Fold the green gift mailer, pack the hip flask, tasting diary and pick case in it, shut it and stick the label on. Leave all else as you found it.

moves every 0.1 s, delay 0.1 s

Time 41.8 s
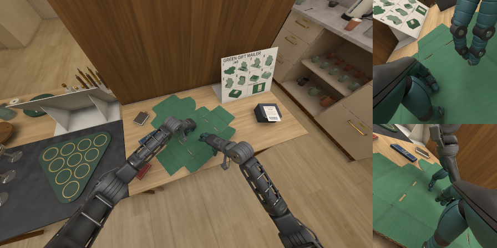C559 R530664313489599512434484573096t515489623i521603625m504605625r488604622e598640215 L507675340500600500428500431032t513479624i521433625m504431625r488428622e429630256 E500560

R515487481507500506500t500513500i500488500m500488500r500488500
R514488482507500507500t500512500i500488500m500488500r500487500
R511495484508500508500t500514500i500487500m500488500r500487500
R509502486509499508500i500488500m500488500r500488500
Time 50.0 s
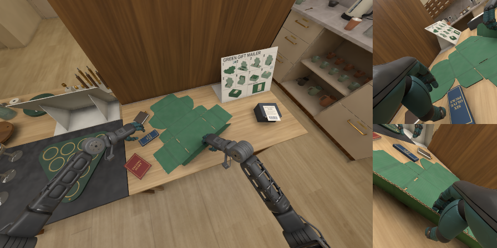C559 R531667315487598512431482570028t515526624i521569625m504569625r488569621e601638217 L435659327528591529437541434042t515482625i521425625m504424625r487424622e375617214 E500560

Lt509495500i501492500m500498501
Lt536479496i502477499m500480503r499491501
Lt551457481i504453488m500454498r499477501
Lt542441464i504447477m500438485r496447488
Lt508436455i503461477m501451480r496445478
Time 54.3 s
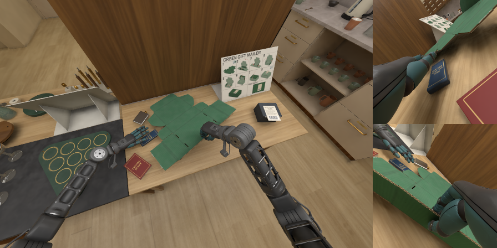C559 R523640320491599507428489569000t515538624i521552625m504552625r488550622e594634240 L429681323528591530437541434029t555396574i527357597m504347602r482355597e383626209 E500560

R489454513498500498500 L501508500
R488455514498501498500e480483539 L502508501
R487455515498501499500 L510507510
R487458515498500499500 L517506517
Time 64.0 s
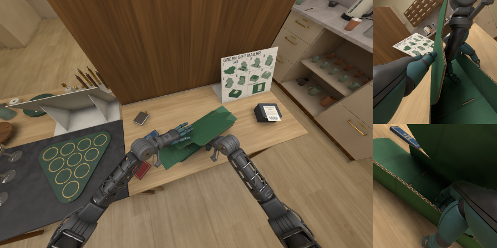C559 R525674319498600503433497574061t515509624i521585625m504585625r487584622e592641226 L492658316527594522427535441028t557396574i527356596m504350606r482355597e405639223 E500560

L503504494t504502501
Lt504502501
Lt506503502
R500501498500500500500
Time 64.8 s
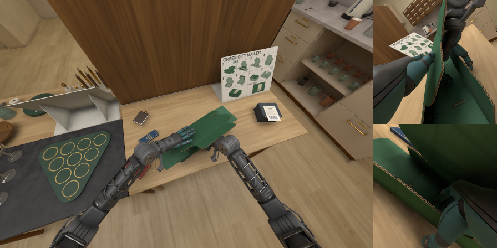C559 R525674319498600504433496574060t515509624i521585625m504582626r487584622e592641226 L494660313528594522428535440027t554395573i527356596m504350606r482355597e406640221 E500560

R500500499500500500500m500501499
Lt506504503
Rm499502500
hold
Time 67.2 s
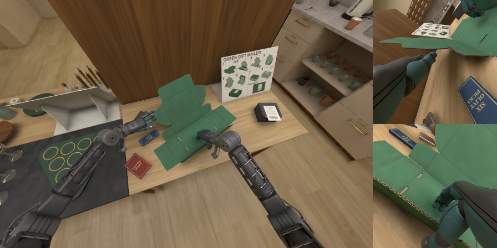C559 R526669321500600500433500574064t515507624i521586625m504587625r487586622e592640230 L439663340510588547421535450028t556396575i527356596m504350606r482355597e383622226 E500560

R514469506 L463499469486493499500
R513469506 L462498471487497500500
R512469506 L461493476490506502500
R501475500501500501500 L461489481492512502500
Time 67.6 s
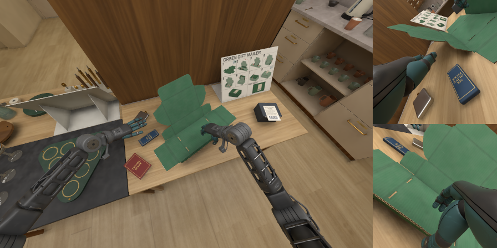C559 R532653323500600500433500574064t515507624i521586625m504587625r487586622e596636235 L421661325508596528422523442028t556396575i527356596m504350606r482355597e369608216 E500560

R479486486503499503500 L462488483493514502500
R462495473504499504500 L462489481493514502500
R455498469505499505500 L461489481493514502500
R454497470506498506500 L461489482493514502500
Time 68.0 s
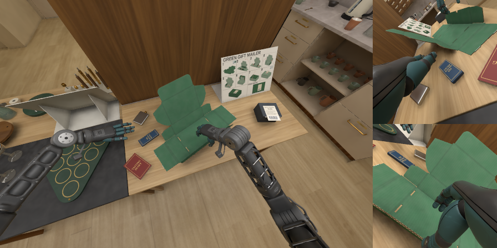C559 R522649316495600505432493573064t515507624i521586625m504587625r487586622e594638233 L406657318510598518412517455028t556396575i527356596m504350606r482355597e366602214 E500560

R456497471506498505500 L462489483493514502500
R465498476504499504500e483510485 L463490482493514502500
R482499488e489506491 L462490482493514502500
L469491486494511502500
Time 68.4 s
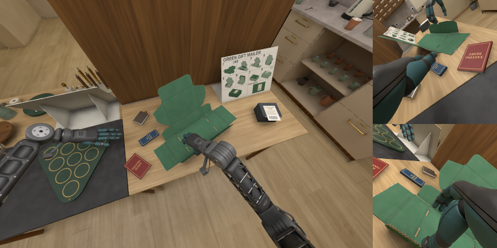C559 R505648305488599512432483571064t515507624i521586625m504587625r487586622e587642226 L390652309510599507404511473028t556396575i527356596m504350606r482355597e364596215 E500560

R501500501 L485496493
L497500498
hold
hold
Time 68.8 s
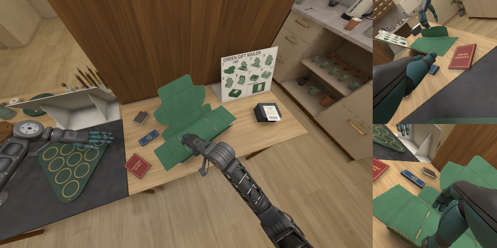C559 R505648305488599512432483571064t515507624i521586625m504587625r487586622e586643225 L384650306509600502403509480028t556396575i527356596m504350606r482355597e363595217 E500560

hold
hold
R499501499
hold
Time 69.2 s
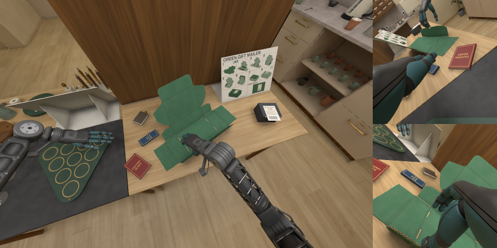C559 R505648305488599512432483571064t515507624i521586625m504587625r487586622e586643225 L384650306509600502403509480028t556396575i527356596m504350606r482355597e363595217 E500560

hold
hold
B501497499
B505486497
B510472493
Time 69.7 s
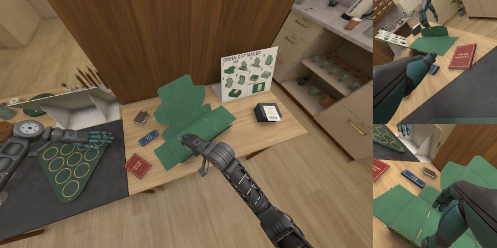C559 R504648305488599512432483571064t515507624i521586625m504587625r487586622e586643225 L383650306509600502402509480028t556396575i527356596m504350606r482355597e363595217 E500560

R505499502501500500500 B514458490
B516451488
R503500500 B517450488
B516457489
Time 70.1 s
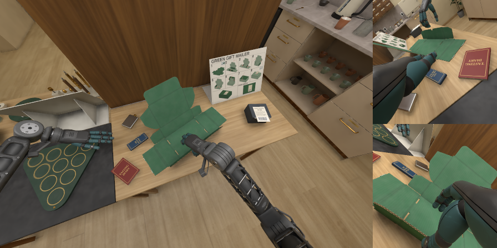C559 R504648305488598513432482571064t515507624i521586625m504587625r487586622e586643225 L384651307509600502403509480028t556396575i527356596m504350606r482355597e363595217 E500560

B512468492
B506484496
hold
hold
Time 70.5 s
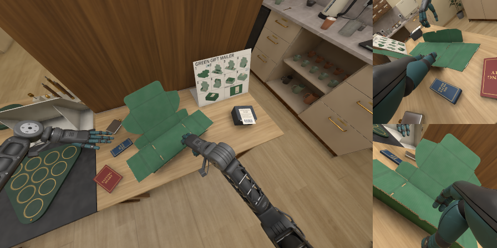C559 R505648305488598513432483571064t515507624i521586625m504587625r487586622e585643225 L384651307509600502403509480028t556396575i527356596m504350606r482355597e362595217 E500560

hold
hold
hold
hold
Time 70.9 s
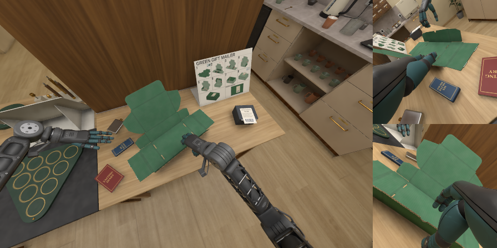C559 R504648305488598513432482571064t515507624i521586625m504587625r487586622e586643225 L384650307509600502403509480028t556396575i527356596m504350606r482355597e363595217 E500560

R498502500t500501500i500499500m500499500r500499500
R496515504500501500500t500512500i500488500m500488500r500488500
R493528508500502500500
R490530509t500511500i500488500m500488500r500488500
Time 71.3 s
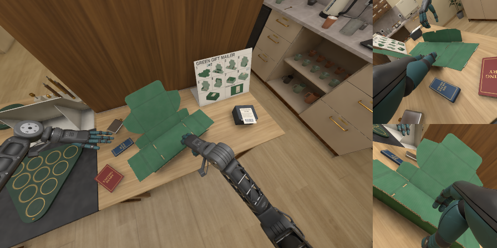C559 R504651306488598513432483572059t515510625i521583625m504584626r487583622e585643224 L384650307509600502403509480028t556396575i527356596m504350606r482355597e363595217 E500560

R490526510t500510500i500493500m500489500r500493500
R491524511t500509500i500495500m500495500r500495500
R492522510t500503500i500495500m500495500r500495500
R495514506t500501500i500499500m500499500
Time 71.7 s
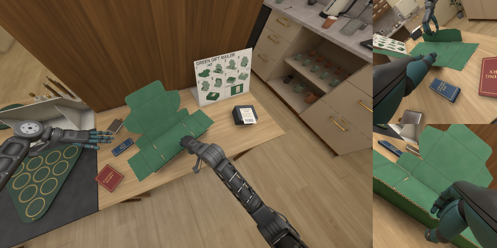C559 R500663310488598513433483572031t515524625i521570625m504569626r487570622e582644224 L384650307509600502403509480028t556396575i527356596m504350606r482355597e363595217 E500560

Rt501504499i500497499m500497499
Rt500501500i500499500m500499500
Rt500504499i500497499m500498499
Rt501507498i499495499m500498499
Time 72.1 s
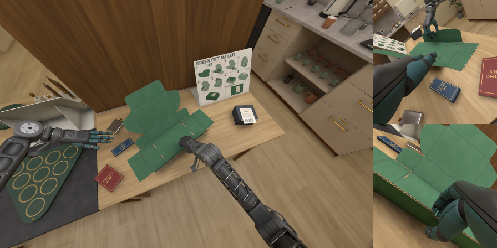C559 R498667311488598513433482572025t515527624i521566625m504566625r487567622e581644224 L384650307509600502403509480028t556396575i527356596m504350606r482355597e363595217 E500560

Rt500501500i499500500m500500501
Rt500498501i500502501m500501501
R500499499
hold
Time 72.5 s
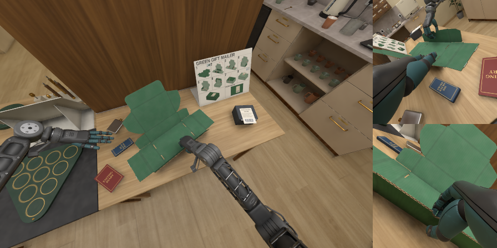C559 R498666311488598513433482572023t515528624i521566625m504566626r487567622e581644224 L384650307509600502403509480028t556396575i527356596m504350606r482355597e363595217 E500560

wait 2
Rt500505500i500495500m500494500r500495500
hold
Rt500505500i500495500m500494500r500495500
Rt500505500i500495500m500494500r500494500
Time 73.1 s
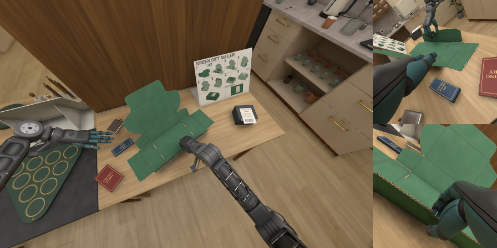C559 R498666311488598513433482572017t515531625i521563626m504562626r487563622e581644224 L384650307509600502403509480028t556396575i527356596m504350606r482355597e363595217 E500560

Rt500505500i500495500m500494500r500495500
Rt500505500i500494500m500494500r500494500
Rt500505500i500494500m500494500r500494500
Rt500505500i500494500r500494500
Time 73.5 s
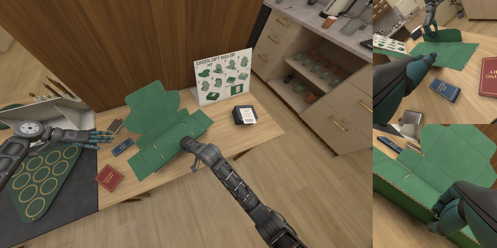C559 R498666311488598513433482572005t515537625i521557626m504555626r487557622e581644224 L384650307509600502403509480028t556396575i527356596m504350606r482355597e363595217 E500560

R500499498500502500500t500502499i500498499m500498499r500493500 L503501503
R500496495500504500500t501514495i499493497m500496497 L507504507500501500500
R501496491500506500500t503526488i499487493m501492495r501495498 L510506510
R501498489500508500500t504534482i499483491m501491494r502493497 L511507512500501500500
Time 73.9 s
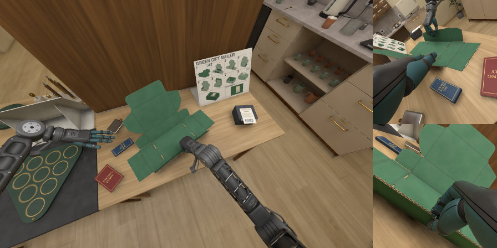C559 R498665310488598514436482575000t515538625i521552625m504552625r487550623e580645221 L385652309509600502402509480028t556396575i527356596m504350606r482355597e365598220 E500560

R501499487500509500500t504533483i498484492m501491495 L511506512500502500500
R501499487500510500500i499483492r501494497 L511506511
R501500487499511500500r501496498 L511506511500501500500
R500500486499511500500m500493497e491503482 L511507512500501500500
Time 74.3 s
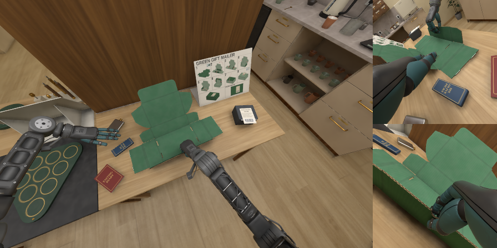C559 R499665305490598515447482583000t518539624i525552625m505551624r487548622e576647213 L390654314509600502402509482028t556396575i527356596m504350606r482355597e368602225 E500560

R499500486500511499500e498501488 L511507512
R500500486500512499500e499501490 L511506512500501500500
R500500487500512500500e497501489 L511506512500502500500
R499500487500512500500e498501492 L511506511
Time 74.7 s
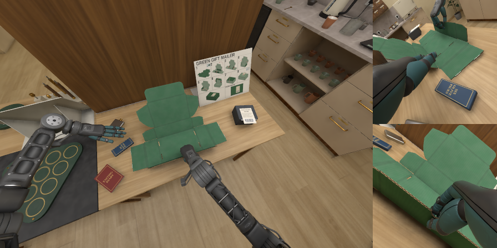C559 R499665298494598516462483591000t517540624i523552625m505551625r488549622e575648208 L395657319509600501402509484028t556396575i527356596m504350606r482355597e372606231 E500560

R498500488500511500500e501500498 L511506511500501500500
R499500490500511500500e502500502 L511506512500501500500
R500500491500510500500e501500503 L511506512500502500500
R499500492499509500500e498500501 L511507512
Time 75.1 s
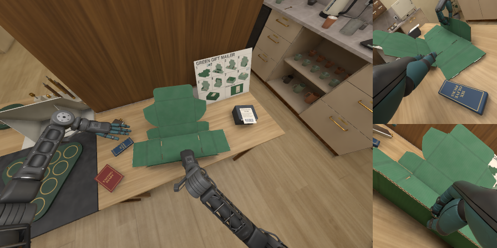C559 R499665294496598518478482596000t517540624i523552625m505551625r488549622e576648208 L400660324509600501401509486028t556396575i527356596m504350606r482355597e376608237 E500560

R499502493499508500500e497500500 L511506511500501500500
R499505494500507500500e498500501 L511506511501502501500
R500505496500505500500e500500501 L508505509
R500502498500503500500e500500501 L504503505500500500500
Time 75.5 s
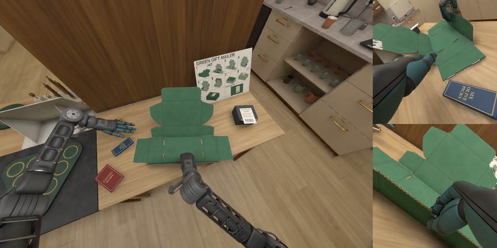C559 R499666291498598517488482598000t517540624i523552625m505551625r488549622e575648208 L404662328509600501401509489028t556396575i527356596m504350606r482355597e379610241 E500560

Rt501532483r501495497
hold
hold
hold
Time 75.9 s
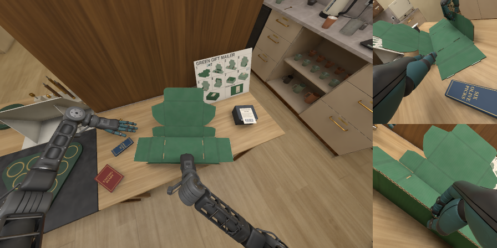C559 R498666290498598518490482598000t517540624i523552625m505551625r488549621e575648208 L405663330509600501401509489028t556396575i527356596m504350606r482355597e380610242 E500560

hold
L500500499
hold
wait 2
R500502500 L510516509500499502500
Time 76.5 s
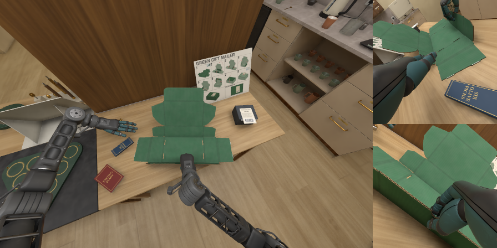C559 R498666290498598518490482598000t517540624i523552625m505551625r488549621e575648208 L405663329509600501401509489028t556396575i527356596m504350606r482355597e380610242 E500560

R500503500 L522533517499497504500
R501505500 L528539521499497505500
R501506500 L527536520499497505500
R501507501498500500500 L529525514500498504500
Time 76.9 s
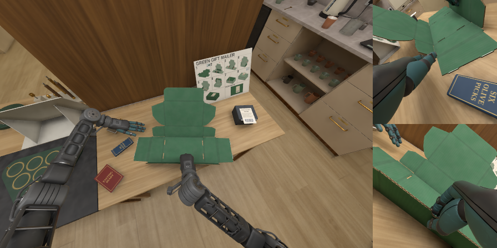C559 R498666291498598518490482598000t517540624i523552625m505551625r488549621e575648208 L413676337503600500401503485028t556396575i527356596m504350606r482355597e388614248 E500560

R501507503497500500500 L533513507
R501507504495500499500e499500508 L533504500500499501500
R501507505494501499500t500532483i496482491m499494497e500500514 L529498496
R502507507494501500500e501499516 L517491488m500497495
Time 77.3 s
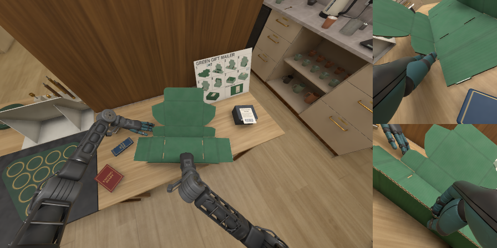C559 R498666292498599513490487599000t517539624i523552625m505551624r488549621e574648212 L428681339500600499401500483028t556396575i527356596m504350606r482355597e395618251 E500560

R502507506494500500500e501499514 L506485480501500500500m500501500
R502508504496500499500e501499509 L503484476m500497496
R502508501e501499503 L508485476i501500500
L513486478
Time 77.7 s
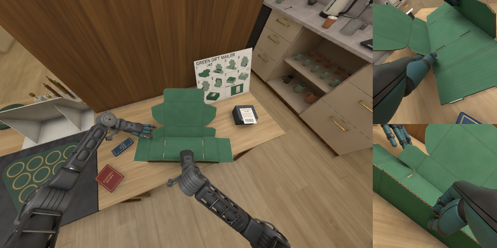C559 R498666293498600508490492599000t516540624i521552625m503551624r488549621e575647216 L431675330499600500402499483028t556396575i526356597m504351608r482355597e389618244 E500560

R502508499499501499500 L515487478i501500500
L517489478
L519492480
L523496485
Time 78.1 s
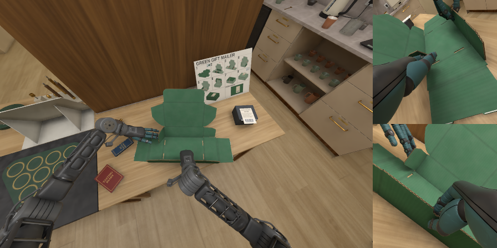C559 R498666293498600508490492599000t516540624i521552625m503551625r488549621e574647216 L439670320499600501402500482028t556396574i526357598m504350606r482355597e383618236 E500560

L526499489i502499499e502502500
L529503494i500500499m501496494e506504505
L529507499m501495494
L527511504i499500500m501495493
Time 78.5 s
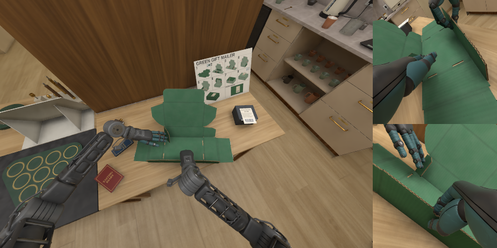C559 R498666293498600508490492599000t516540624i521552625m503551625r488549621e574647216 L449670317500600500402500483028t556396574i527357597m504350606r482356597e384619236 E500560

L523512507m500497495r501501501
L514508505m500501500r501501502
hold
Lm500501500r500500501
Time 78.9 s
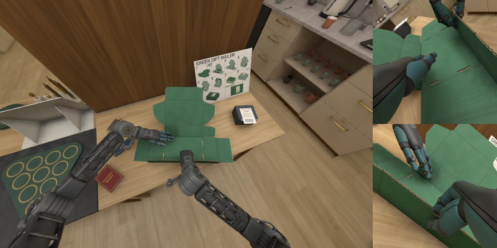C559 R498666293498600508490492599000t516540624i521552625m503551625r488549621e574647216 L457674319500600500402500483028t556396574i527356597m505351608r483356598e390622240 E500560

Lm500495494r499499499
hold
L497501499
R503509499 L481500496r499499499
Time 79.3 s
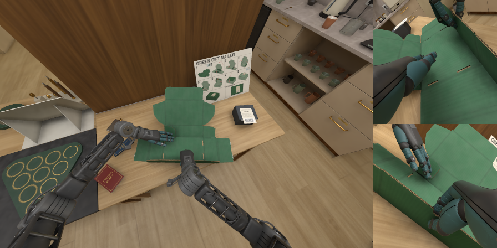C559 R498666293498600508490492599000t516540624i521552625m503551625r488549621e574647216 L456674319500600500401500483028t556396574i527356597m505350606r483355598e390622240 E500560

R503510499 L464500493m500501500
L453500493r499500499
Rt503531484i498483492m501491496r500496498 L450501494m500501500r500501500
L448500494m500494493
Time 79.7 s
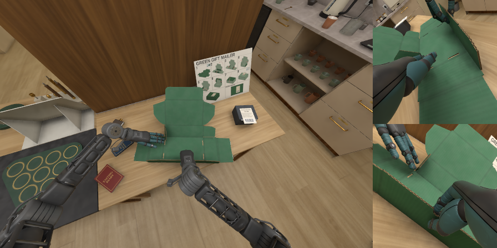C559 R498666293498600508490492599000t516540624i522552625m503551624r488549621e574647216 L438674317500600500401500483027t556396574i527356597m505353610r482355597e381618233 E500560

L449499493
L454498488499501502500m500494493
L464496481499501504500
L480492468499502506500m500501500
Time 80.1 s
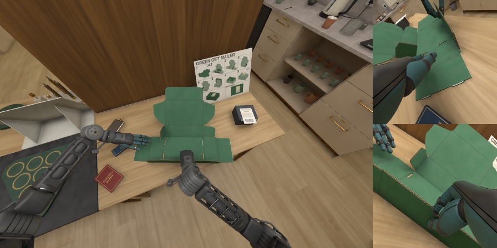C559 R498666293498600508490492599000t516540624i522552625m503551625r487549621e575647216 L419673313498600500401498484029t556396574i527356597m505349605r482355597e376613228 E500560

R502510499 L494489455499503509500
L501487449499504511500m500497496
L502487449498504511500
L502487450498504510500
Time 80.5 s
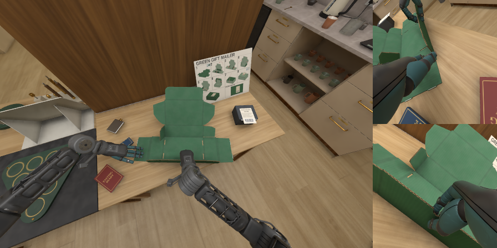C559 R498666293498600508490492599000t516540624i522552625m503551625r487549621e574647216 L416668293485599499402485488027t556396574i527357597m505351608r482355597e365600216 E500560

L505488454498503509500
L518493471499502505500m500496495
L531498491
L532500505
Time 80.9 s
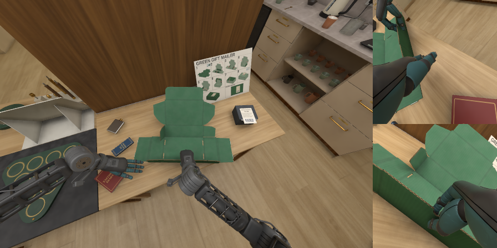C559 R498666293498600508490492599000t516540624i522552625m503551625r487549621e574647216 L421664278474597499404474492028t556396574i527357597m505350606r482355597e359582211 E500560

L523499513499500500500
L513499520m500501500
L509498527m500497496r500501501
L509497529r499501502
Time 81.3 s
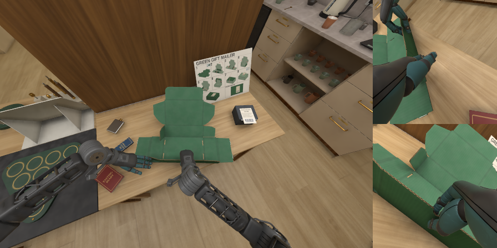C559 R498666293498600508490492599000t516540624i522552625m503551625r487549621e574647216 L430664286474597498404474493027t556396574i527357597m505352608r484356598e366602217 E500560

L512497529
L514497527
L517497525r498498498
L521499520r498497497
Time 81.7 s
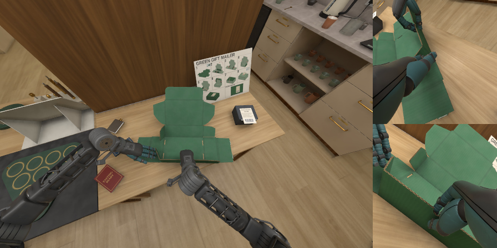C559 R498666293498600508490492599000t516540624i522552625m503551625r487549621e574647216 L436662298474596498404474493028t556396574i527357597m505350607r483357599e374611228 E500560

L525502516m499496495
L528503510m499495494r500500499
L529504503r501500499
L527504492m500500499r501500500
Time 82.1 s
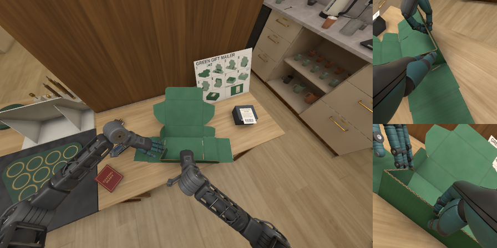C559 R498666293498600508490492599000t516540624i522552625m503551625r487549621e574647216 L447663303474596498404474493029t556396574i526358598m504348604r482355597e382617235 E500560

L523503484m500500499
L514502487500500499500i501499498m500501500
Li501498498m500496495
L500500499
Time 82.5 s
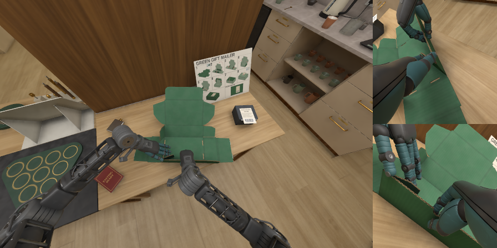C559 R498666293498600508490492599000t516540624i522552625m503551625r487549621e574647216 L453664299474597498404474492027t556396574i526357597m504352608r482355597e384619235 E500560

Li502499499
Li502499498
Li502500499
hold
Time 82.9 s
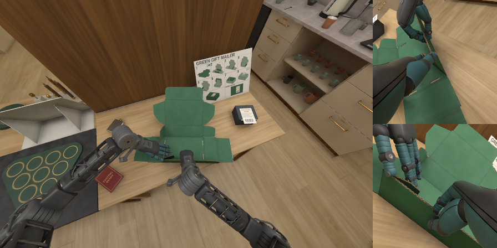C559 R498666293498600508490492599000t516540624i522552625m503551625r487549621e574647216 L453664299474597498404474492029t556396574i527356596m504350606r482355597e384619235 E500560

Li501500500
Li501500501
hold
hold
L485490499
